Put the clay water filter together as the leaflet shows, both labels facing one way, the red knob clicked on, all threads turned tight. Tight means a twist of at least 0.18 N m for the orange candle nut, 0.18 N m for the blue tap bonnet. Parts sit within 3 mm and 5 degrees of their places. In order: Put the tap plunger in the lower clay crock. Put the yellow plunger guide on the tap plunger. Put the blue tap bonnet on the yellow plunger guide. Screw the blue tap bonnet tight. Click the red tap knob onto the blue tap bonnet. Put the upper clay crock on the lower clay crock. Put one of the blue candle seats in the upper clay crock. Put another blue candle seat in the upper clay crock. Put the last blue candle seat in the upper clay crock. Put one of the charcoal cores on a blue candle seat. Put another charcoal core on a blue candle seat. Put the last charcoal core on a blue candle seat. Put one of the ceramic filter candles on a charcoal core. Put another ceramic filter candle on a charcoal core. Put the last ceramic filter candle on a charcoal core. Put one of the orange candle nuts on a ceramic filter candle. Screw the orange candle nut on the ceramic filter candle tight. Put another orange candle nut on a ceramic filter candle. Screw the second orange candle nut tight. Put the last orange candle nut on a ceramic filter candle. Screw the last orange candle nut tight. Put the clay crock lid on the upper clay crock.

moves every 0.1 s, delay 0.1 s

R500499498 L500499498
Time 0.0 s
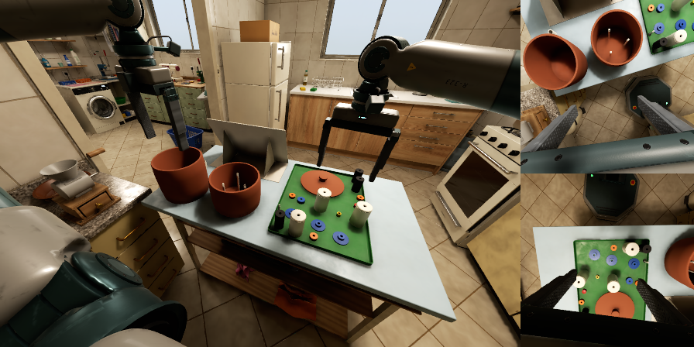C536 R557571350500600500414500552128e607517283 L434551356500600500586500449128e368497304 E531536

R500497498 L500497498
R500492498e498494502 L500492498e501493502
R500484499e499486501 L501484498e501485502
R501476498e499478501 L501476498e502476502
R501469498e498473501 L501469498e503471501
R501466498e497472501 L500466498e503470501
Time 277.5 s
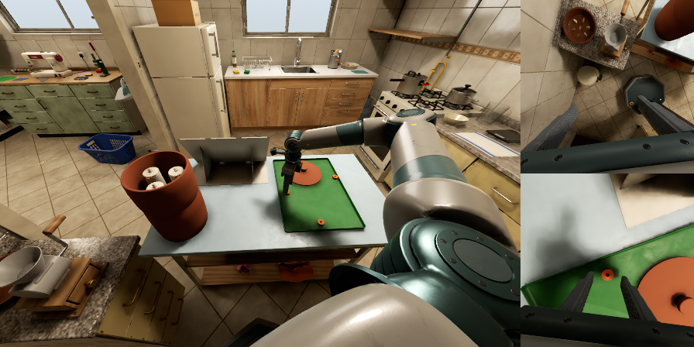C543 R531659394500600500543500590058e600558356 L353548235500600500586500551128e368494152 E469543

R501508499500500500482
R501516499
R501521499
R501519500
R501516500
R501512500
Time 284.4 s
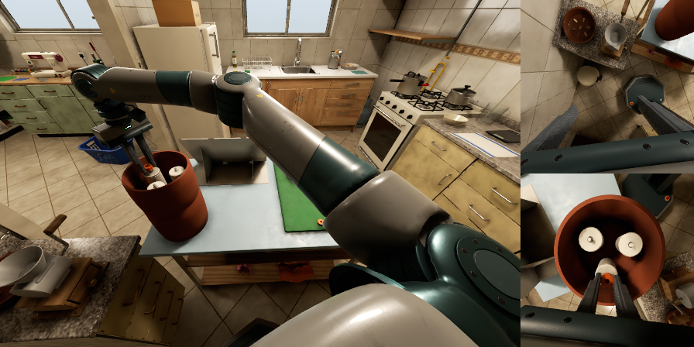C543 R402597362500600500452500412026e486535350 L353548235500600500586500551128e369494153 E469543

hold
hold
R503499499
R504498500499500500500
R505498500
R505500500
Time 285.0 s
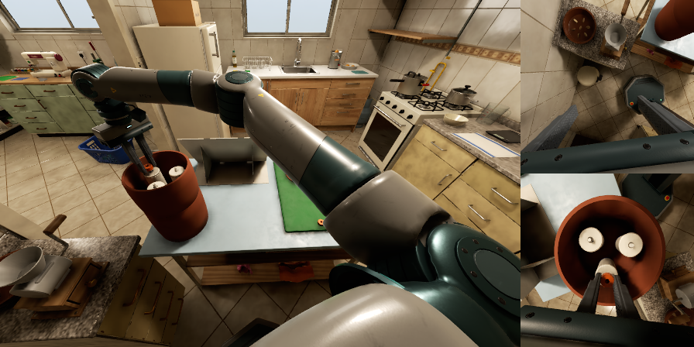C543 R402597362500600500452500412026e487535351 L354548235500600500586500551128e369494152 E469543

R504503499
R503505499
R502507499
R502508499
hold
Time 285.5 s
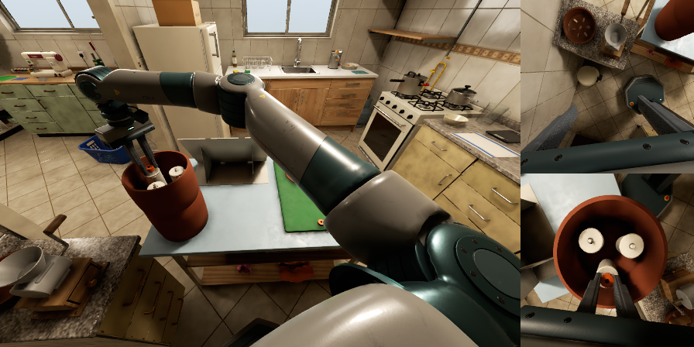C543 R403599362500600500452500412026e488536351 L354548235500600500586500551128e369494152 E469543

hold
R503501499500523500500
R503501499500546500500
R503501499500565500500
R502501499500572499500
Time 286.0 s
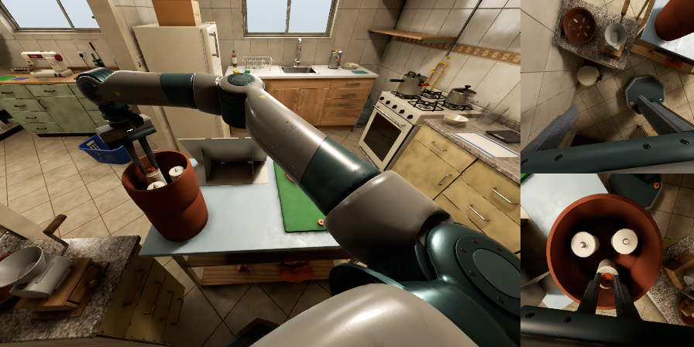C543 R403600362500600500429500430026e488536352 L354548235500600500586500551128e369494152 E469543

R502501499500574499500
R502501499500574500500
R502501499500574500500
R503501499500574500500
R503501499499574500500
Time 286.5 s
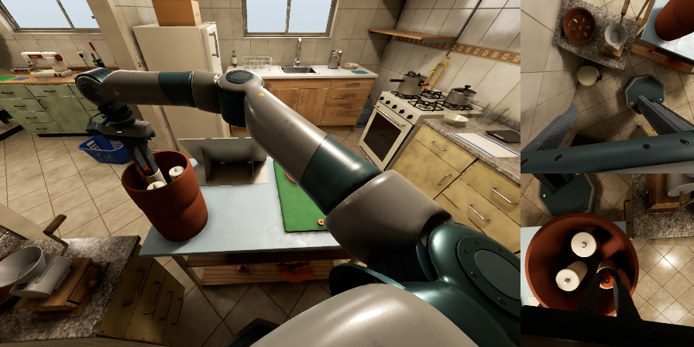C543 R402600362500600500404500526026e488535351 L354548235500600500586500551128e369494152 E469543

R503501499499574500500
R502501499500573500500e496494496
R502501499500573500500
R502501499500574500500
R502501499500574500500
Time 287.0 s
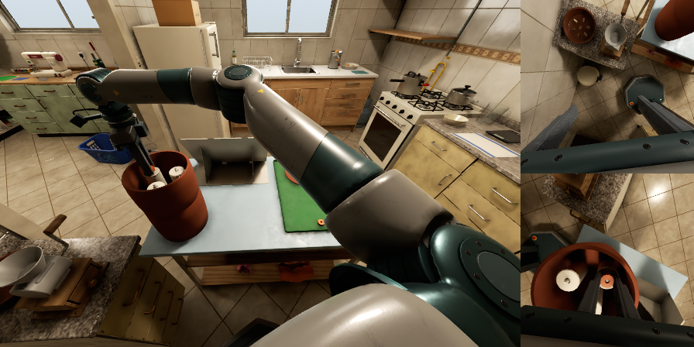C543 R402600362500600500474500597026e488533351 L354548235500600500586500551128e369494152 E469543

R503501499500574500500
R503501499499574500500
R503501499499574500500
R503501499500574500500
R503501499500574500500
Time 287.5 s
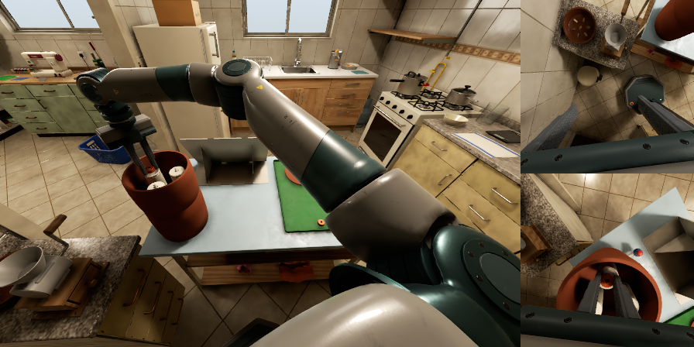C543 R403600362500600500572500570026e488530350 L354548235500600500586500551128e369494152 E469543

R503501499500574500500
R503501499499574500500e495492495
R503501499499574500500
R503501499500573500500
R503501499500573499500
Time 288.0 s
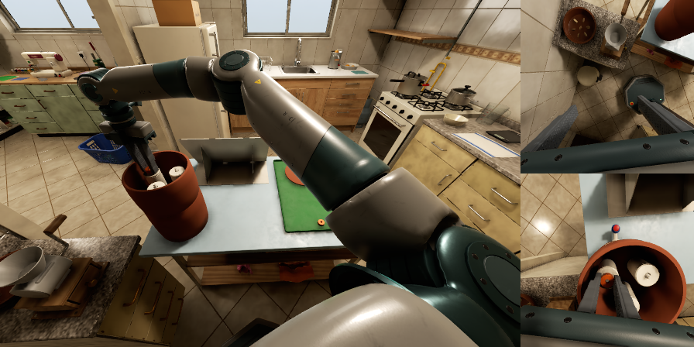C543 R403600362499600500596501472026e488526349 L354548235500600500586500551128e369494152 E469543

R503501499500573499500
R503501499500570499500
R503501499500551499500
hold
hold
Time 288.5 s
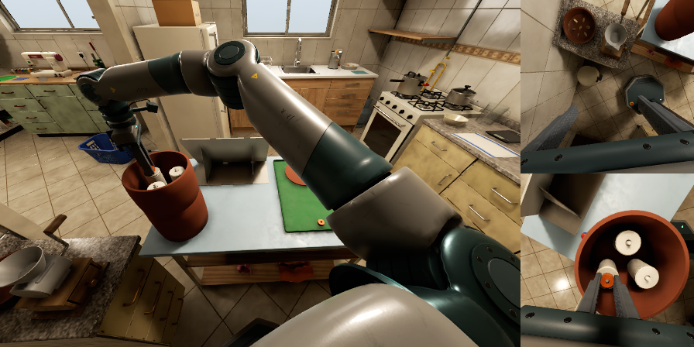C543 R403600362500600500536500407026e487522347 L354548235500600500586500551128e369494152 E469543

R503501499500503500500
hold
hold
hold
R502499499
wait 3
R502499499500500500510
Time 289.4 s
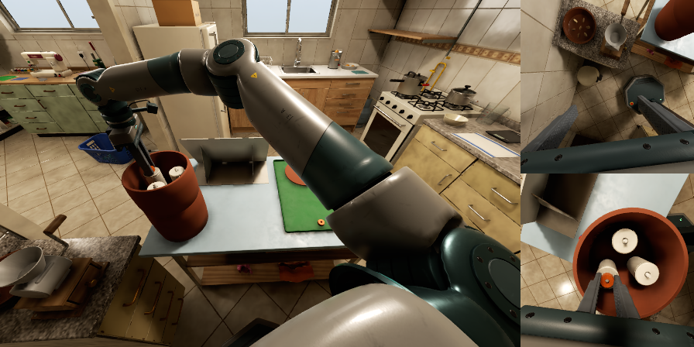C543 R403600362500600500532501405026e487522347 L354548235500600500586500551128e369494152 E469543

hold
hold
hold
R502499500500492500500
R502500500500470500500
R502501500500449500500
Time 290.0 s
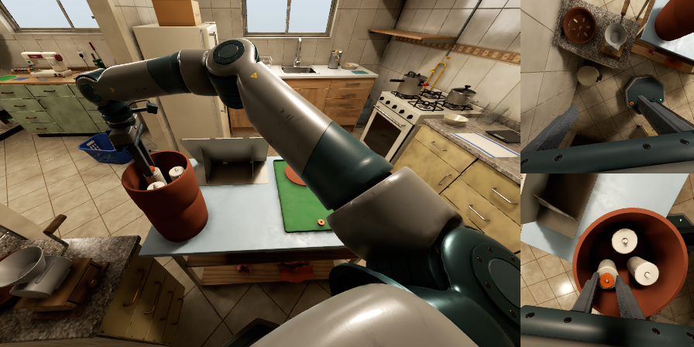C543 R403600362500600500533500406036e487522347 L354548235500600500586500551128e369494152 E469543

R502501500500433500500
R502499499500427500500
R502499499500425500500
R502499499500425500500
R501499499500425500500
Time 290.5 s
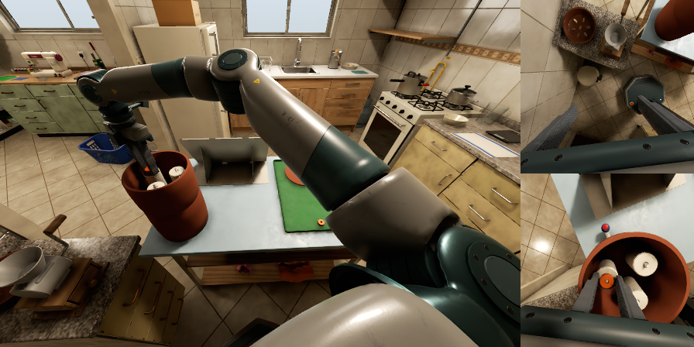C543 R403600362500600500594500465036e487526349 L354548235500600500586500551128e369494152 E469543

R501499499500424500500
R501499499500424500500
R502499500500424501500
R502499500500425501500
R502499500500425500500
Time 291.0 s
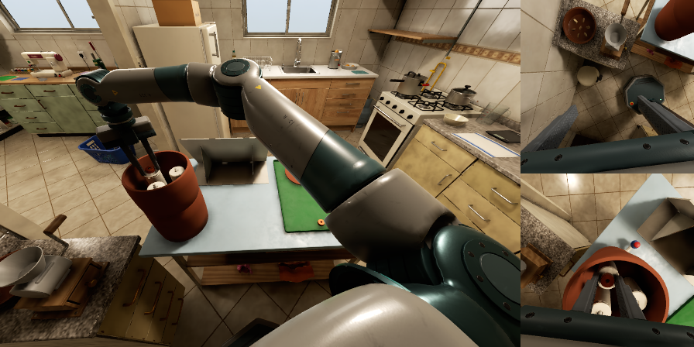C543 R403600362500600500574500567036e487530350 L354548235500600500586500551128e369494152 E469543

R502499499500425500500
R502499499500425500500
R502499499500426500500
R502499500500427500500
R502499500500427500500
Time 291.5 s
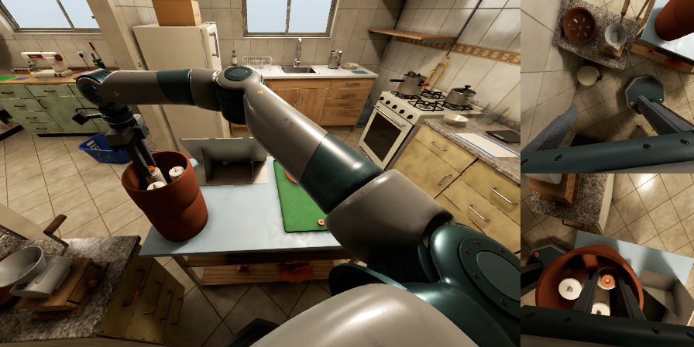C543 R403600362500600500476500597036e488533351 L354548235500600500586500551128e369494152 E469543

R502499500500428500500
R502499500500428500500
R502499499500428500500e496502498
R502499499500428500500
R502499499500429500500
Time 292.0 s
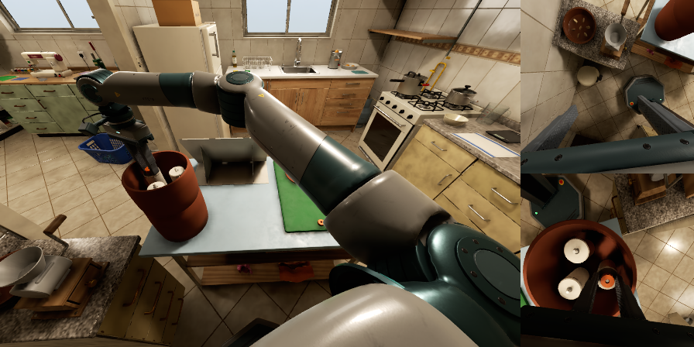C543 R403600362500600500404500529036e488536351 L354548235500600500586500551128e369494152 E469543

R502498499500446500500
R502499500500469500500
hold
hold
hold
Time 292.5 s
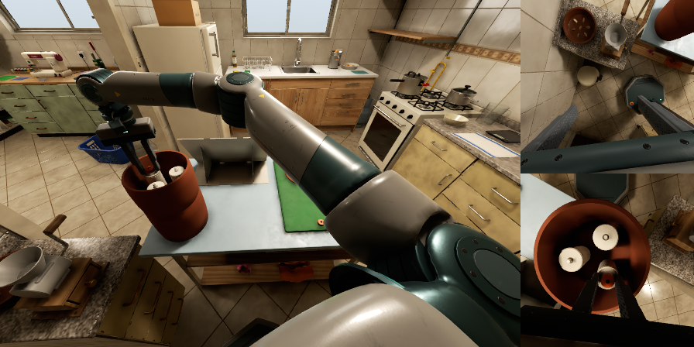C543 R403600362500600500408500462036e488536351 L354548235500600500586500551128e369494152 E469543

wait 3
R503499499
hold
hold
R503498500
hold
hold
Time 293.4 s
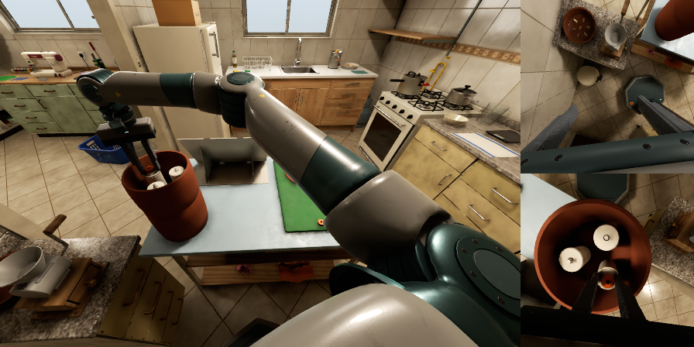C543 R403600362500600500408500462036e488536351 L354548235500600500586500551128e369494152 E469543

R502499499
R502499499500500500464
hold
hold
hold
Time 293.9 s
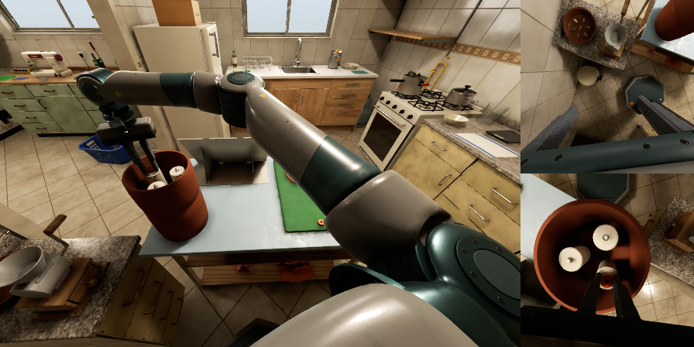C543 R403600362500600500408500462025e488536351 L354548235500600500586500551128e369494152 E469543

R503499499500507500500
R502499499500527500500
R502499499500549500500
R502499499500564500500
R502499499500570500500
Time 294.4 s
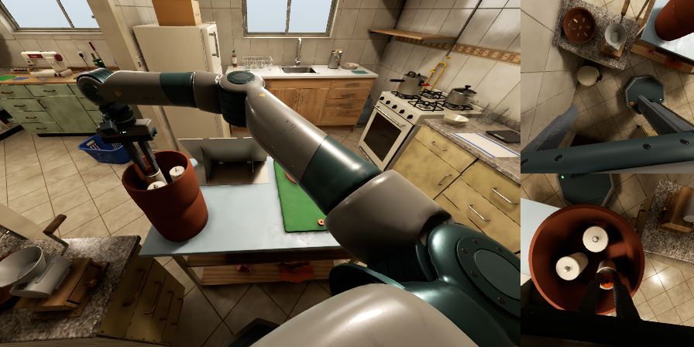C543 R403600362500600500400500494025e488535351 L354548235500600500586500551128e369494152 E469543

R502499499500573500500
R502499499500575500500
R502499499500576500500
R501500499500576500500
R501500499500576500500
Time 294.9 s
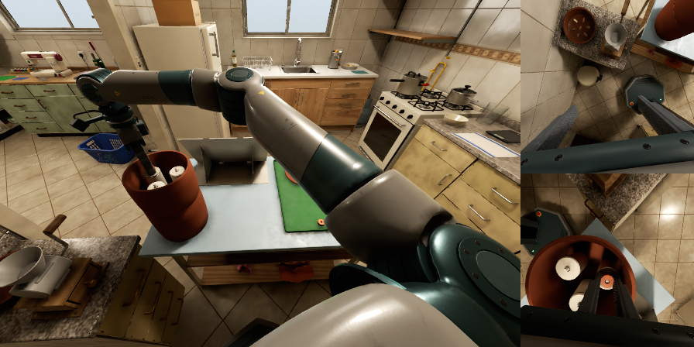C543 R403600362500600500446500584025e488534351 L354548235500600500586500551128e369494152 E469543

R501500499500575500500
R501500499500575500500e495493495
R501500499500575500500
R501500499500576500500
R501500499500576500500
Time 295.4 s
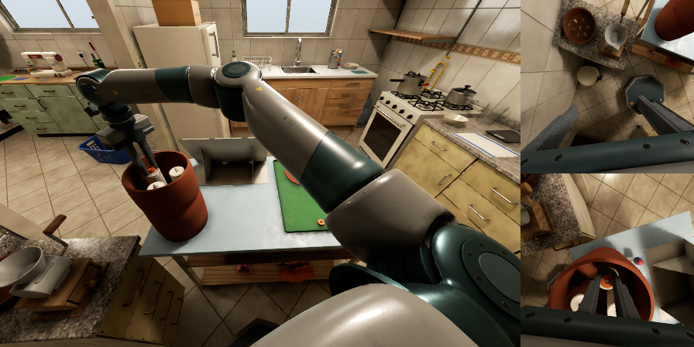C543 R402600362500600500549500587025e487531350 L354548235500600500586500551128e369494152 E469543

R501500500500576500500
R501500500500576500500
R501500500500576500500
R501500500500575500500
R501500500500575500500
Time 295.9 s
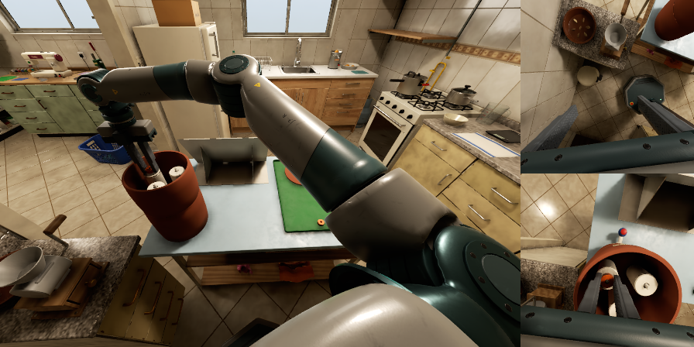C543 R402600362500600500600500497025e487528349 L354548235500600500586500551128e369494152 E469543

R501500500500575500500
R502500500500576500500
R502500500500572500500e496490494
R502500500500552500500
hold
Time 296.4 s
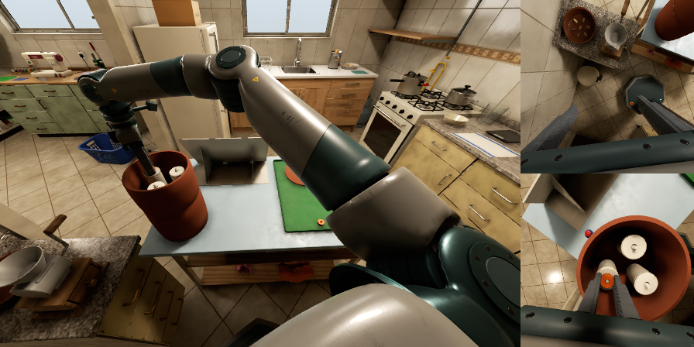C543 R403600362500600500546500411025e487525348 L354548235500600500586500551128e369494152 E469543

R501500500500510500500
hold
hold
hold
R501499500
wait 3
